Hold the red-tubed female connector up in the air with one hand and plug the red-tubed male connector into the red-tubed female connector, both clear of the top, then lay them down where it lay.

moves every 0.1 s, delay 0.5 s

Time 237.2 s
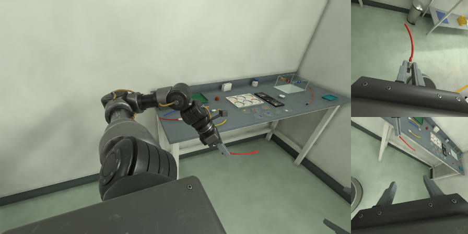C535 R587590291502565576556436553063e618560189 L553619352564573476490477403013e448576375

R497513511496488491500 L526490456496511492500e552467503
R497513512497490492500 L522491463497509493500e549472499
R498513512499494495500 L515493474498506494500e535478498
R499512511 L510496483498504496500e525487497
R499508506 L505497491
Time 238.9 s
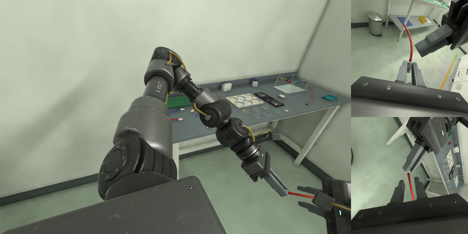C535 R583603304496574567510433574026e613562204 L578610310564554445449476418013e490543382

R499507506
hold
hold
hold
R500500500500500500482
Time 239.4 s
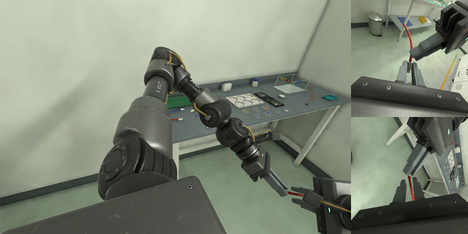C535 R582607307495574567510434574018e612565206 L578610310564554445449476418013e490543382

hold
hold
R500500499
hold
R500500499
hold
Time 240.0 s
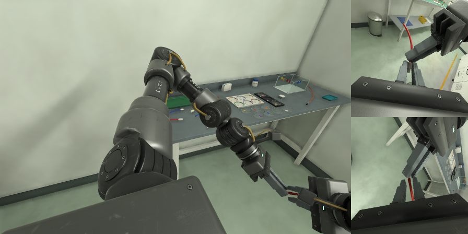C535 R582609309495574567510434574018e612566207 L578610310564554445449476418013e490543382

hold
L500499500500500500511
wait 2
L500500500
L496497504
L489492510
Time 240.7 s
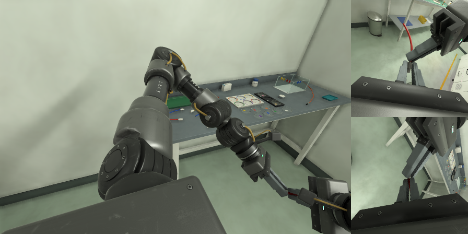C535 R582609309495574567511434574006e612566207 L578610309563554445449476418013e490543382

L480489521501498502500
L473490534502496504500
L470494544503495505500
L470500548504495506500
R499500501 L472505549504495507500e462565489
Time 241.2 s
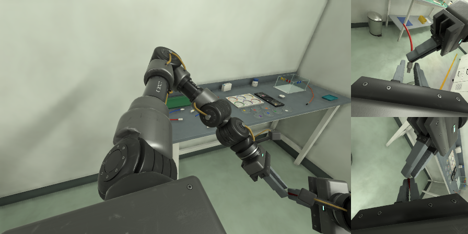C535 R582609309495574567510434574006e611566207 L578609310563554445449476418024e489543382

R498500503 L473507550504495507500e475550488
R496499505 L472509551504494507508e480534488
R492498507 L472508551504494507500
R489497509 L472509552504494507500e485510492
R488498511500500499500 L472510552504495506500e485496495
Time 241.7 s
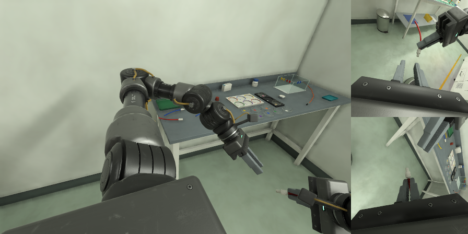C535 R582609309495574567510434574006e612566207 L565606328564559451455476414024e462563381

R488497511 L473510552505494506500e483486496
R488497511 L473509552505494506500e486485497
R489498509 L473508551505494506500e493491499
R492499507 L473509552505494506500e494490499
R494499506 L473509553505494506500e495486500
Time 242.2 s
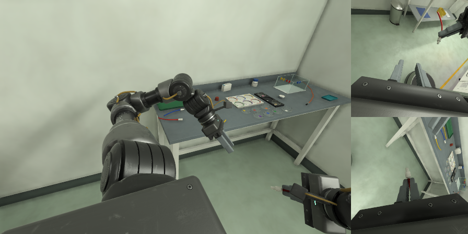C535 R579609312495574567510434574006e610565211 L551610353561569460467477409032e451581375

R496498504 L473509552505494506500
R497499502 L473508551504493506500
L473508552505493506500e505487505
L473508553505494506500e506482504
L473509552505494505500e508482506
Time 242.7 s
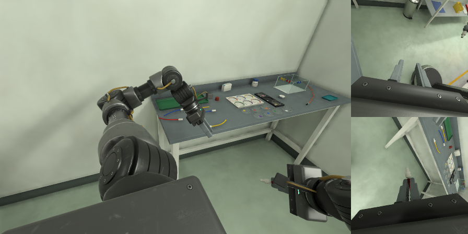C535 R573608317495574567510434574006e606564217 L537614379558576471478481404032e444576373

L473509552505493505500e512485508
L474509552506493505500e515486509
L474511553506493505500
L473512552505493505500
L474516550505494505500
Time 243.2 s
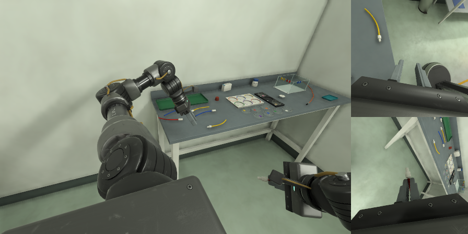C535 R572608318495574567510434574006e605563219 L523619406553583483490486402032e445569375

L476522547505493505500
L480526539505494505500
L486529527505496504500
L492528515504498503500
L496522506
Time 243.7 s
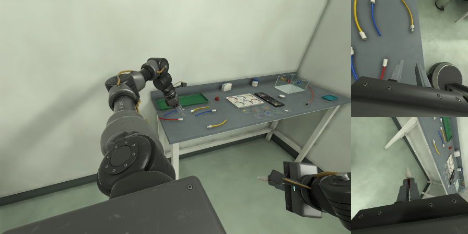C535 R572607318495574567510434574006e605563219 L509624432548587495503492400032e454562379

L499513502
L500506500
hold
hold
hold
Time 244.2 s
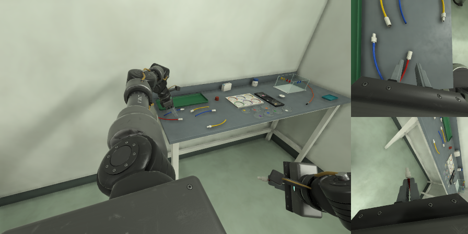C535 R572608318495574567510434574006e605563219 L500637448543590504511499401032e467561382

hold
hold
hold
L502503500500501500500
L504507500500502500500
L506510500500503500500
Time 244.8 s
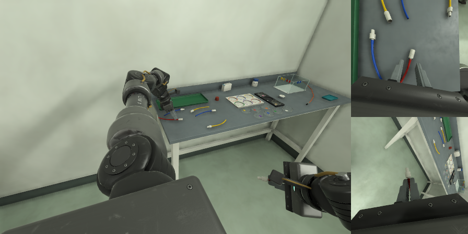C535 R572608318495574567510434574006e605563219 L500640448542590505511500401032e466562382

L505511499500504500500
L502510499
L500507499500501500500
hold
hold
hold
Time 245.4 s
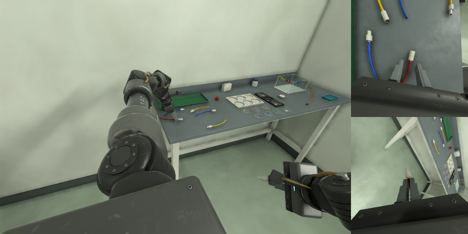C535 R572608318495574567510434574006e605563219 L502644448542590503508500400032e467562382

L500501500500500500468
hold
hold
hold
hold
hold
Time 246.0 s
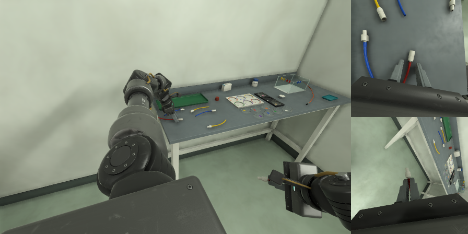C535 R572608318495574567510434574006e605563219 L502646448543590503506500400032e468562383

hold
hold
hold
hold
Le498496500
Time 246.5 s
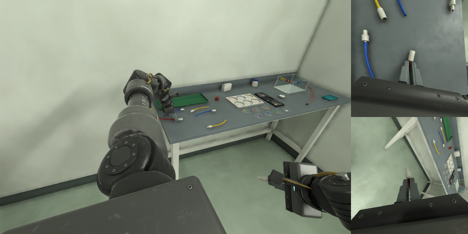C535 R572608318495574567510434574006e605563219 L502646448543590503506500400005e468562383

hold
Le498495500
hold
Le498495500
hold
Le498493499
hold
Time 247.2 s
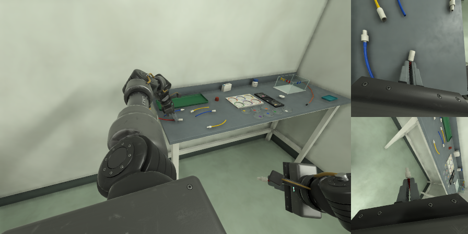C535 R572608318495574567510434574006e605564219 L502646448543590503506500400005e467562383

L500499500e499491499
R500500499501501500500 L500488499499501501500e500486500
R500501498502502500500 L502476496499502501500e498480498
R500501496503504500500 L508470484498506503500
R500500495504505500500 L513469469497509505500
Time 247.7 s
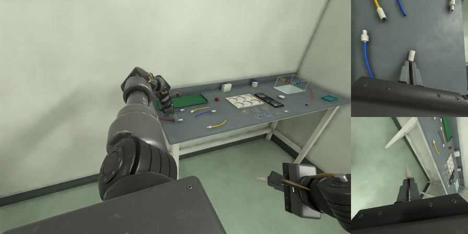C535 R572609318495574567510434574006e605564219 L502647448543590503506500400005e467560382

R500501494504506500500 L517474456496512506500
R500503493505507501500 L520479449495513506500
R499503493506508501500 L522485446495513506500
R499503493506508501500 L523488445494513506500e504474494
R500503493507508501500 L523489444494514505500
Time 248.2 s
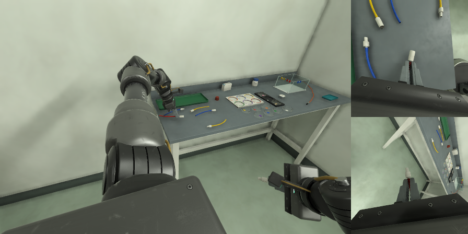C536 R572608317498572569513431572006e606565217 L504637444540592498501498400005e466550381

R500503493507507501500 L524489444493514505500
R500503493507507501500 L524490443493514505500e512485497
R500502493507507501500 L525490443493514505500
R500503493506507501500 L524490444493513504500
R499503493507507501500 L524490445493513503500
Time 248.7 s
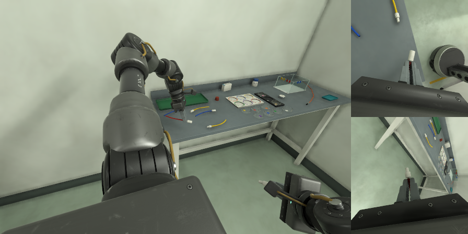C535 R572609314506565576522425563006e607570215 L515628419529594484480489403005e465533378

R498503493507507501500 L524490444492513503500
R498504493507507501500 L524489444492514503500
R497504495507507502500 L524489444492513503500
R496503497508507502500 L524489444491513502500
R495502501507506501500 L524490444491513502500
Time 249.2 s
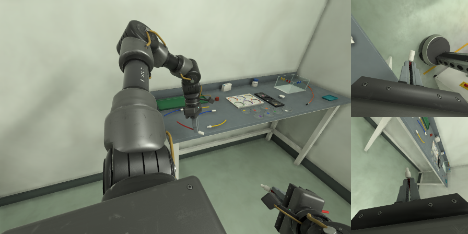C535 R572611310515556581531419550006e608577211 L527623391515594468460477412005e472525376

R495501503506505501500 L524490445491513502500
R495500505505504501500 L525490444491512502500
R496500505 L525490445490512501500
R496499506502501500500 L524490449490511501500
R496499506 L521492455491510500500
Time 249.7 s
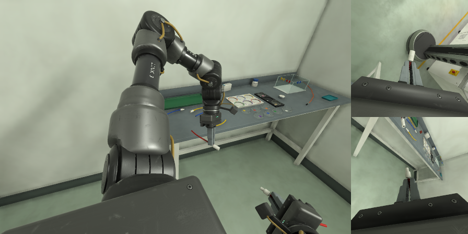C535 R570613308524546586539415535006e607586208 L539618363502589454442463427005e484519375

L517495464493507500500
R498500501 L513498474
L508499486
R499499500 L504500494
hold
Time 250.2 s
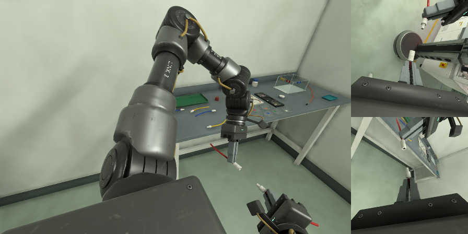C535 R568613311528541587541413527006e606589209 L551613337488581442430452447005e501517372

hold
hold
hold
hold
hold
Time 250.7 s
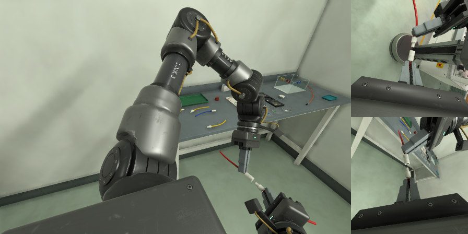C535 R568613312528540587541413527006e605589210 L555612328485578439428450452005e509517371

hold
R499499502
R499497504
R498497504499500500500
R499499503
R499500503500500500500
R498500503
R497500504
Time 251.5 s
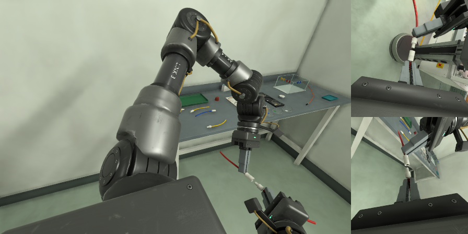C535 R567612312528540587541413527006e605589210 L555612328485578439428450452005e509517371

R496499504
R497500503
hold
R499500501
L501499498
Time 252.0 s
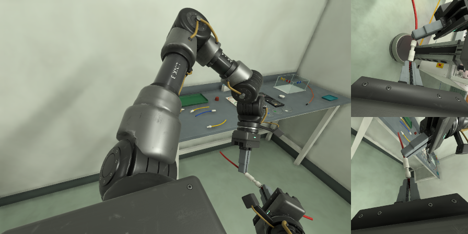C535 R567612314528541587541413528006e604589213 L555612328485578439428450452005e509517371

hold
R498499503
R496499506
R495500508
R493500509
R492499510e494501509
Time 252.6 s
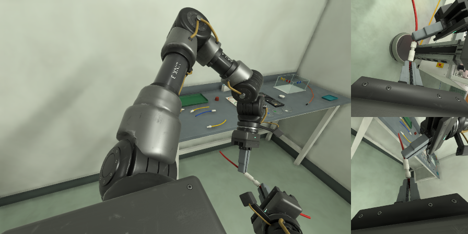C535 R566612315528541587541413528006e603589214 L555612328485578440428450452005e509517371

R491499511
R492499509
R492499508
hold
hold
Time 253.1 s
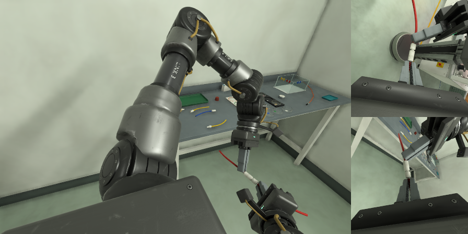C535 R565612317529541586541413528006e602589216 L555612329485579440429449452005e509517370

hold
R496499502
R498499499
R500499496
R501499495
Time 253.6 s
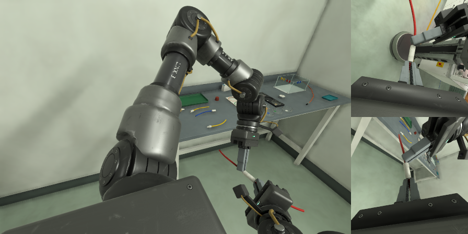C535 R564612319530541586541413528006e600590218 L554612329484579441429449451005e509517370

R502499495
R502500496
hold
hold
hold
R500500500
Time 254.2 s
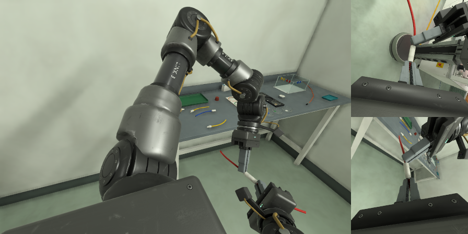C535 R565612317528541587541413528006e601590216 L555612328485578440428450452005e509517370

R499500501500500500526
hold
hold
hold
hold
hold
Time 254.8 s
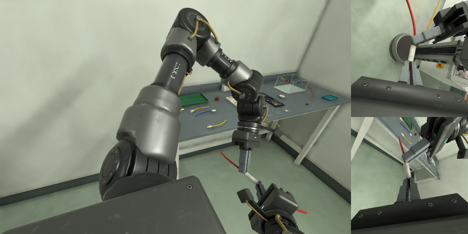C535 R565612317528541587541413528006e602589215 L555612327486578439428450452005e509517371

R500499499
R497496492
R495493484 L500500500
R494492482 L499500502
R496492485 L498501505501499500500
R497493488 L497501507
